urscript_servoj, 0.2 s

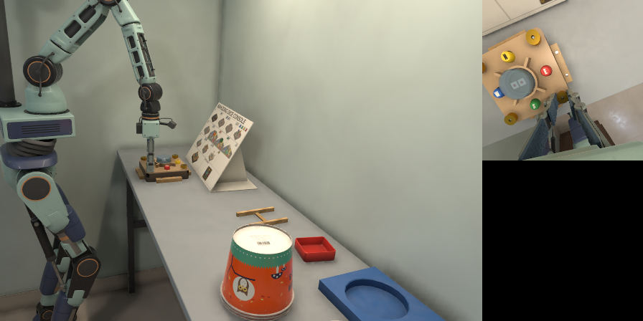R joints 25 36 -13 126 22 20 -35, 335 -224 62, -1 0 -100, -35 -94 1, 24. Torso joints 416. Base. Camera -204 -1501 543, 58 76 -31, 81 -59 7
servoj([0.4339, 0.6328, -0.2203, 2.2044, 0.3790, 0.3404, -0.6104])
rq_move(211)
set_torso([0.416])
set_base([0.000, 0.000, 0.0000])

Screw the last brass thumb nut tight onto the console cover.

servoj([0.3937, 0.6337, -0.2651, 2.2115, 0.4517, 0.3394, -0.4709])
rq_move(227)
set_base([0.000, 0.000, -0.0001])
